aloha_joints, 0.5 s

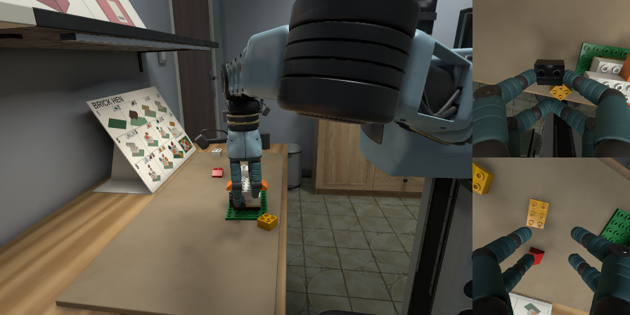R joints 119 38 -118 109 -70 74 125, 439 -128 896, 0 1 -100, -48 88 1, 44, tips 19 -30 131, 19 30 131, -19 30 131, -19 -29 131. L joints 113 52 -107 125 -78 85 -6, 377 169 900, -1 3 -100, 24 -97 -3, 24, tips 19 18 129, 19 -22 131, -19 -4 125, -19 5 125. Torso joints 598. Base. Camera 285 691 1157, 19 -93 -32, -98 -19 -4
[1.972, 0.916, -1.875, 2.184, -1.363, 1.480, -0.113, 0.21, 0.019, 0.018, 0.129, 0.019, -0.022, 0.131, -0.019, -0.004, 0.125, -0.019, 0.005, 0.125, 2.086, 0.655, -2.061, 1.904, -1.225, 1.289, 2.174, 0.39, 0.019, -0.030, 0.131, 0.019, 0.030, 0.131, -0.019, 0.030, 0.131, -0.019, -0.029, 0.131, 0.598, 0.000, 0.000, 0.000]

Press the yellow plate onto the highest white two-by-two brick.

[2.030, 0.683, -1.880, 2.033, -1.216, 1.436, 1.018, 0.08, 0.019, -0.022, 0.102, 0.019, 0.034, 0.077, -0.019, 0.033, 0.086, -0.019, -0.033, 0.085, 2.043, 0.696, -2.148, 1.907, -1.301, 1.215, 2.363, 0.39, 0.019, -0.030, 0.131, 0.019, 0.030, 0.131, -0.019, 0.029, 0.131, -0.019, -0.030, 0.131, 0.597, 0.000, 0.000, 0.000]
